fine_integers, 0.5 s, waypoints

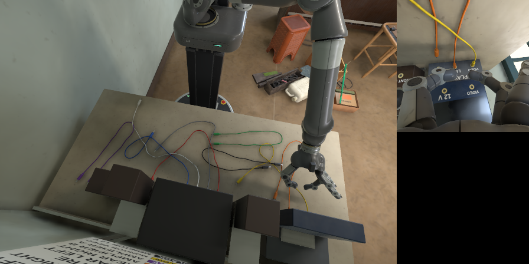R 609 537 91, 63 16 -76, -4 98 18, 23, tips 0 -24 158, 30 124 157, 0 22 160, -30 121 160. Base. Camera 817 158 863, -42 -10 -90, -22 98 0
60926,53679,9052,324,24416,2322,2250,0,-2390,15788,3034,12449,15707,0,2190,16007,-3034,12139,15993,0,0,0

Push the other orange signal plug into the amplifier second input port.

64117,47250,6716,1858,25151,1141,2210,0,-2427,15749,3034,12470,15749,0,2204,15998,-3034,12574,15648,1,0,-1
